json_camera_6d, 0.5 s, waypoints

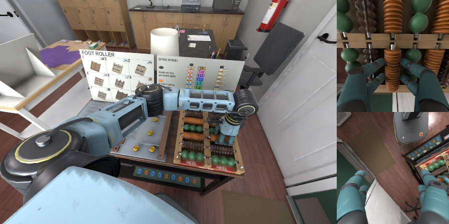R 396 205 200, 0 66 75, -74 -51 44, 112, tips 19 -66 131, 19 66 131, -19 66 131, -19 -66 131. L 239 117 545, 0 66 75, 16 -74 65, 28, tips 19 22 130, 19 -23 130, -19 -23 130, -19 21 131. Base. Head 33 49. Camera 549, 0 -66 -75
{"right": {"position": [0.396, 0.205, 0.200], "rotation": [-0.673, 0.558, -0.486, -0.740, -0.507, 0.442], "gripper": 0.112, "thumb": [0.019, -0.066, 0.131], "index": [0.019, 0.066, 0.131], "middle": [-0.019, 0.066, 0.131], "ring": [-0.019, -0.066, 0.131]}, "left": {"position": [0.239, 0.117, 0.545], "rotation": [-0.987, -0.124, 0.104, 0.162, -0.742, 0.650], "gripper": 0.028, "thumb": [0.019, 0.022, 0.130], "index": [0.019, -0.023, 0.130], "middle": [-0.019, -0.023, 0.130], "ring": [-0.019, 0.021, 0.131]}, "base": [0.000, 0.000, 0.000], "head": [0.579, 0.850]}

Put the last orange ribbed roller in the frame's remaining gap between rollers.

{"right": {"position": [0.396, 0.205, 0.200], "rotation": [-0.662, 0.567, -0.491, -0.750, -0.498, 0.436], "gripper": 0.112, "thumb": [0.019, -0.066, 0.131], "index": [0.019, 0.066, 0.131], "middle": [-0.019, 0.066, 0.131], "ring": [-0.019, -0.066, 0.131]}, "left": {"position": [0.239, 0.124, 0.552], "rotation": [-0.986, -0.126, 0.111, 0.168, -0.744, 0.647], "gripper": 0.014, "thumb": [0.019, 0.013, 0.128], "index": [0.019, -0.007, 0.125], "middle": [-0.019, -0.007, 0.125], "ring": [-0.019, 0.005, 0.125]}, "base": [0.000, 0.000, 0.000], "head": [0.579, 0.850]}
